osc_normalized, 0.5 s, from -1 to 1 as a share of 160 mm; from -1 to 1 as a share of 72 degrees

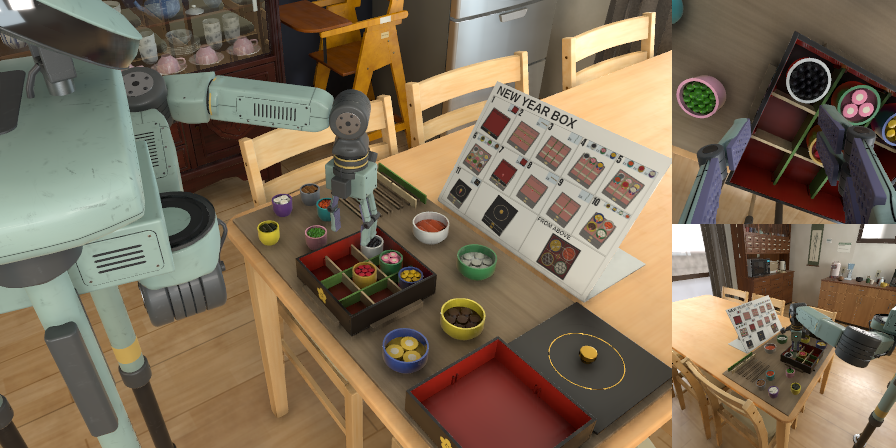R 564 204 813, -1 -1 -100, 63 -77 0, 61. Base. Camera 241 -670 1523, 25 76 -60, 94 -34 -3

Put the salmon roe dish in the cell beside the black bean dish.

[0.023, 0.815, -0.001, 0.001, -0.001, 0.662, -0.02, 0.000, 0.000, 0.000]
